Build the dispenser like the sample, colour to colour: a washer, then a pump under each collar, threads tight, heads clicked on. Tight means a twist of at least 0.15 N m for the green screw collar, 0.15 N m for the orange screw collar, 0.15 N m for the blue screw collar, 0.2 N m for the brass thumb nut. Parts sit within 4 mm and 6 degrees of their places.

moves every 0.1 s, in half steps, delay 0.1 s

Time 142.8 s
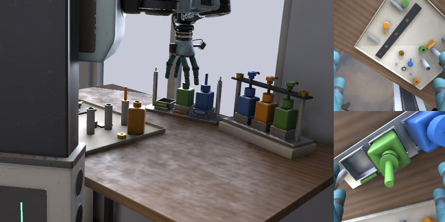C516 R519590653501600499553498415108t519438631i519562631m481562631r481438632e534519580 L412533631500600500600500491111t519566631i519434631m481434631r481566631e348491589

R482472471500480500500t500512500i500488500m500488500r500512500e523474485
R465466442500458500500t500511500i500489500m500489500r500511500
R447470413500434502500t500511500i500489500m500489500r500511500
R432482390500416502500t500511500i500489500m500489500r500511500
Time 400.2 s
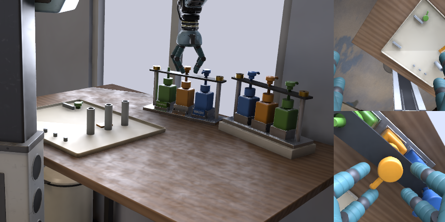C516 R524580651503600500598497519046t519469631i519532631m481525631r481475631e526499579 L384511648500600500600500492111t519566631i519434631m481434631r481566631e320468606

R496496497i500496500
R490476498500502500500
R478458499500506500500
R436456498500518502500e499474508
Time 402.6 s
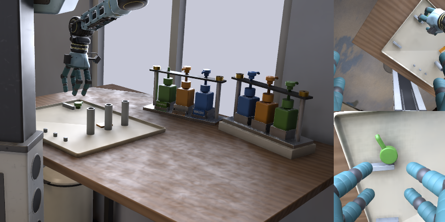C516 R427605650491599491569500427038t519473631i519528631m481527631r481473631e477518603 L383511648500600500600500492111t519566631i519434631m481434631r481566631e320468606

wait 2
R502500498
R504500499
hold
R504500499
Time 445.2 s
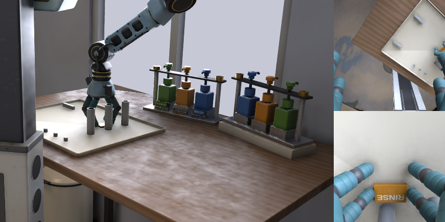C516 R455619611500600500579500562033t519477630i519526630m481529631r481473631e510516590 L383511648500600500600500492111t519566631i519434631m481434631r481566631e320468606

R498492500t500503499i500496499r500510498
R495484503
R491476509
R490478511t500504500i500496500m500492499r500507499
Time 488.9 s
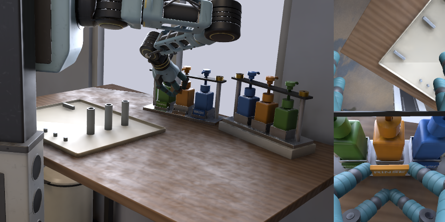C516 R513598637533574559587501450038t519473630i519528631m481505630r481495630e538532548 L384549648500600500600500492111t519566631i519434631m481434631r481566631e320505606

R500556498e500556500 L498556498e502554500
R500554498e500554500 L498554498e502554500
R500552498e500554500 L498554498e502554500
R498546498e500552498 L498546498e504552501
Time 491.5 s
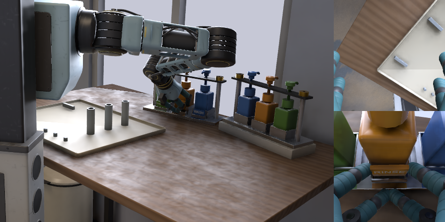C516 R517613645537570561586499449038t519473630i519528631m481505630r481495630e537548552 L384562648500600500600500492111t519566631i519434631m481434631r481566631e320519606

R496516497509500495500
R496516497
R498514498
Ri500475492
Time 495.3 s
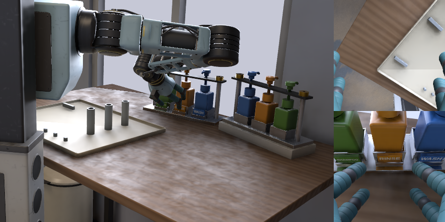C516 R512605635539566564586499449052t519466631i519534631m481534631r481466631e538546546 L384562648500600500600500492111t519566631i519434631m481434631r481566631e320519606

R500472498e500468502 L498472498e502468500
R500458498e500452502 L498458498e502452500
R498444498e500446500 L498446498e502446500
R498434498e500442498 L498434498e504440501
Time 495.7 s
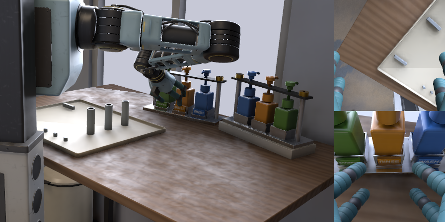C516 R512601635539566564586499449052t519466631i519534631m481534631r481466631e539540546 L384557648500600500600500492111t519566631i519434631m481434631r481566631e320513606

R498434500e500442500 L498434498e504440501
R498438500e500442500 L498438498e502440500
R498440500e500440502 L498440498e502440500
R498440498e500440502 L498442498e502440500
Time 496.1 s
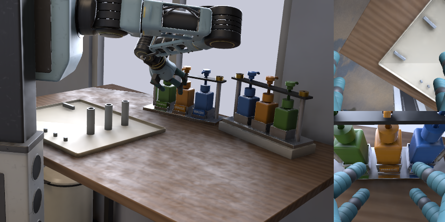C516 R512590636539566564586499449052t519466631i519534631m481534631r481466631e539531545 L384546648500600500600500492111t519566631i519434631m481434631r481566631e321504606

R498444498e500442502 L498444498e502442500
R498446498e500444502 L498448498e502444500
R498448498e500446502 L498448498e502446500
R498448498e500448502 L498450498e502446500
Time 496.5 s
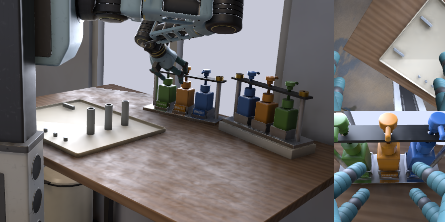C516 R512581635539566564586499449052t519466631i519534631m481534631r481466631e539522545 L384537648500600500600500492111t519566631i519434631m481434631r481566631e321495606

R498450498e500448502 L498450498e502448500
R498452498e500450502 L498452498e502448502
R498448498e500446502 L498448498e502446502
R498444498e500442502 L498444498e502442502
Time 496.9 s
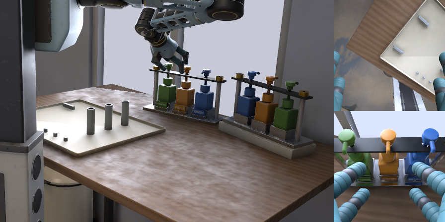C516 R512573635539566564586499449052t519466631i519534631m481534631r481466631e539513545 L384529648500600500600500492111t519566631i519434631m481434631r481566631e321486606

R498440498e500438502 L498440498e502438500
R498440498e500440502 L499442496e502438500
R498442498e500442502 L499444496e502440500
R498446498e500444502 L498448498e502442500
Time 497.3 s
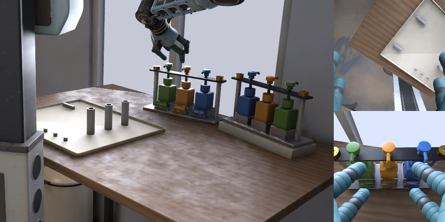C516 R512563635539566564586499449052t519466631i519534631m481534631r481466631e539504545 L384520648500600500600500492111t519566631i519434631m481434631r481566631e321477606

R498454498e499446504 L496454497e500446502
R498466500e499454506 L496466497e500456502
R498480498e499470504 L496480497
hold
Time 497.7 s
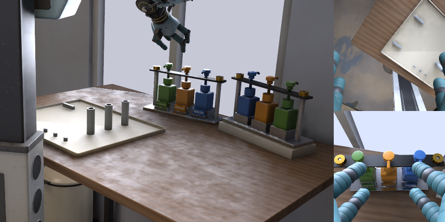C516 R512556636539566564586499449052t519466631i519534631m481534631r481466631e538496546 L384513648500600500600500492111t519566631i519434631m481434631r481566631e320469606

hold
hold
hold
hold
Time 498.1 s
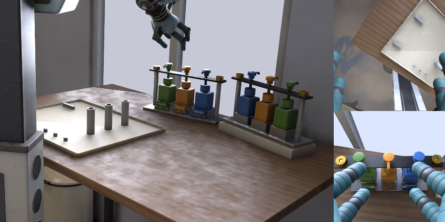C516 R512556635539566564586499449052t519466631i519534631m481534631r481466631e538496546 L384512648500600500600500492111t519566631i519434631m481434631r481566631e320469606

hold
hold
hold
hold
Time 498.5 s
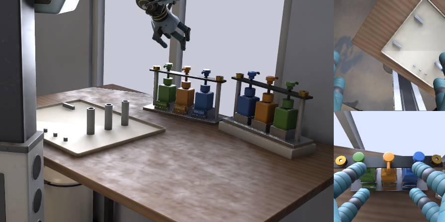C516 R512555635539566564586499449052t519466631i519534631m481534631r481466631e538496546 L384512648500600500600500492111t519566631i519434631m481434631r481566631e320469606

hold
hold
hold
hold
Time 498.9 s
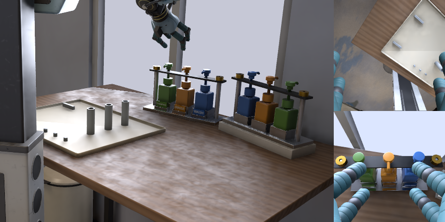C516 R512555635539566564586499449052t519466631i519534631m481534631r481466631e538496546 L383512648500600500600500492111t519566631i519434631m481434631r481566631e320469606

done
